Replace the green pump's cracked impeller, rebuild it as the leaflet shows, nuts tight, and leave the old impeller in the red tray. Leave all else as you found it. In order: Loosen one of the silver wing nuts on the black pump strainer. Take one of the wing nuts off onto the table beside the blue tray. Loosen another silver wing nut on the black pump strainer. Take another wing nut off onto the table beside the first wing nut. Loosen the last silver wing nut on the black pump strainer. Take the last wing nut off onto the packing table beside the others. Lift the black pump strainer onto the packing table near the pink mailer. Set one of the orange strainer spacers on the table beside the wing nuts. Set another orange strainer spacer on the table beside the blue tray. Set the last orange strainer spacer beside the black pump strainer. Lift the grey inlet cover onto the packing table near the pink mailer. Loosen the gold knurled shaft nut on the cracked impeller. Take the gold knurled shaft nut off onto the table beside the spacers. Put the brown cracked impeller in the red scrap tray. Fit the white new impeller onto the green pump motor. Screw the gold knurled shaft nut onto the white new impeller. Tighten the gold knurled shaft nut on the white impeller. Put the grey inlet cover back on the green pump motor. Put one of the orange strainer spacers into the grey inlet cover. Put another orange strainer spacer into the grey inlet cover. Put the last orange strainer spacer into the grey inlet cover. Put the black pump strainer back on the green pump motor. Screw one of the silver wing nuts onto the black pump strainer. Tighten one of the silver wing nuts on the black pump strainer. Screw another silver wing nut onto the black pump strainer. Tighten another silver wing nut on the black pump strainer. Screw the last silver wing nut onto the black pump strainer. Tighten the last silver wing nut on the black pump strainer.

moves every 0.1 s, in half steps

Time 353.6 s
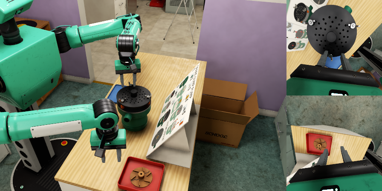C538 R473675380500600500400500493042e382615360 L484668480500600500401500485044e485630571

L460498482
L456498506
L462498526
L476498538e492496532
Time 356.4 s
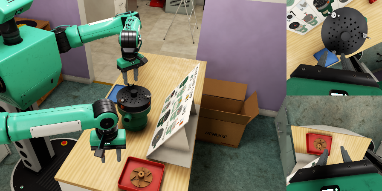C538 R473675380500600500400500493042e382616360 L487664484500600500417500444044e484628575

hold
hold
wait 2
L496510500498468500500e500500500
L496520500498438500500e500500500
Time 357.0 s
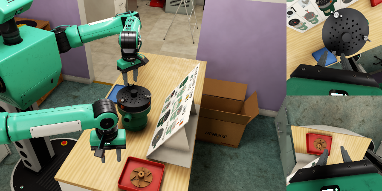C538 R473675380500600500400500493042e382615360 L487666484500600500426500433044e484627575

L498524500500424500500e500500502
L498520500500424500500
L498516500500422500500
L498510502500428500460
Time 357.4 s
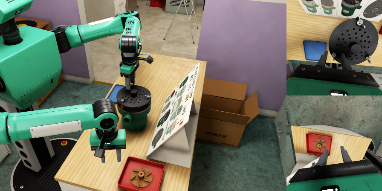C538 R473675380500600500400500493042e382615360 L487670484500600500472500404044e483627576

L498506502498454498460
L498502502498482498460
L498498500500498500478
hold
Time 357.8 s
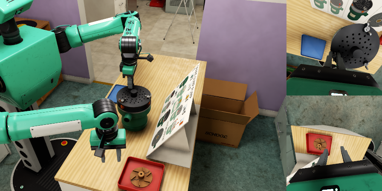C538 R473675380500600500400500493042e382615360 L487671484500600500486500401014e483628576

hold
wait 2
L498498500500546500500e502504494
L498498498500590500500
L498498498500612500500e504512492
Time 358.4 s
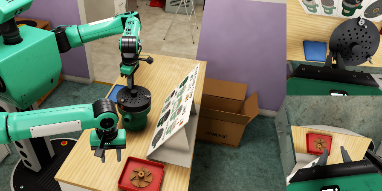C538 R473675380500600500400500493042e382615360 L487671484500600500457500410014e484628576

L498498498500614500500
L496498498500616500500
L496498498500616500500e502508496
L496498498500614500500
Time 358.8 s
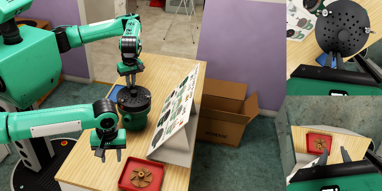C538 R473675380500600500400500493042e382615360 L487671485500600499405500469014e484631576

L496498498500614500500
L496498498500614500500
L496498498500614500500e504512490
L496498498500614500500
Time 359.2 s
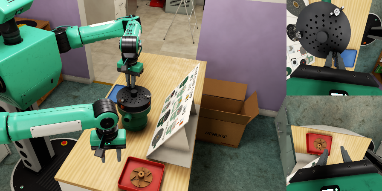C538 R473675380500600500400500493042e382615360 L487671484500600499412500547014e484633576

L496498498500614498500
L496498500500612498500e502508494
L498498500500614500500
L498498500500616500500
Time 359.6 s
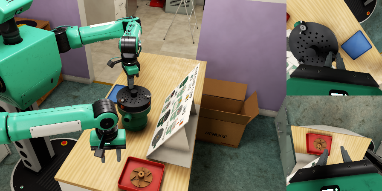C538 R473675380500600500400500493042e382615360 L487671484500600500473500596014e485635575

L498498500500610500500
L498498498500584500500e502506494
L498498500500476500500
hold
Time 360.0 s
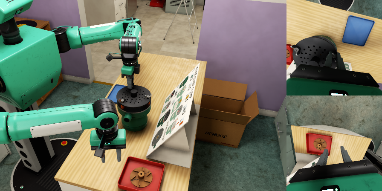C538 R473675380500600500400500493042e382615360 L487671485500600500514500599014e485636574

hold
hold
hold
L498498500500498500527
hold
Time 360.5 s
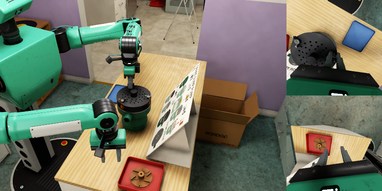C538 R473675380500600500400500493042e382615360 L487671484499600500502500600020e485636575

hold
hold
hold
hold
L498478502
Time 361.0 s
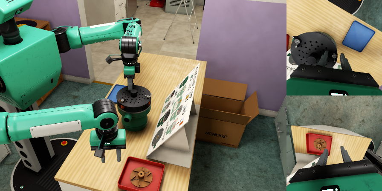C538 R473675380500600500400500493042e382615360 L487671484499600500501500600041e485636574

L498456502500500498500e496464500
L494430504e492442500
L488412512e486428506
L476410528e480430520
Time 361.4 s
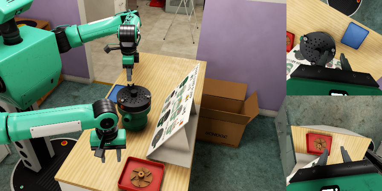C538 R473675380500600500400500493042e382615360 L485656486500600500501500600041e483626575

L462420546500498500539e474438538
L442436566e472460556
L432448578e464462570
L430458580e462470572
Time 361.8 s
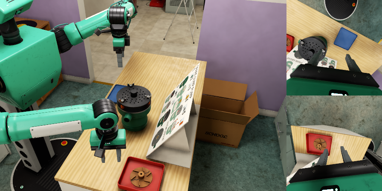C538 R473675380500600500400500493042e382615360 L474643500501600500500500600080e477615587

L438464570e466480562
L452472552e476492544
L468482536
L484490518
